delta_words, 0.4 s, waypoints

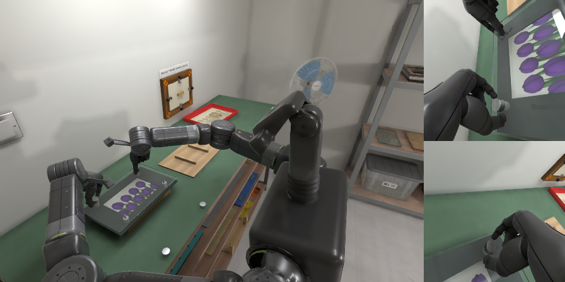R -307 574 765, -16 99 -4, -23 0 97, 19, tips 14 23 124, 16 70 125, 6 43 69, -10 41 60, -21 39 54. L -400 575 587, -21 98 1, -3 0 -100, 19, tips 16 -24 124, 15 -71 125, 6 -44 68, -10 -41 59, -22 -40 54. Base. Camera 652, 1 50 87, 100 -1 0

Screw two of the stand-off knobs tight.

R right 0 tipaway 6 ccw 46 tipright 8 open 1t500500500i499500500m500500504r500500506l500500505 L away 2 tipaway 4 ccw 47 tipright 8 open 1t500501500i500501500m500500505r500501505l500501505 B500500500
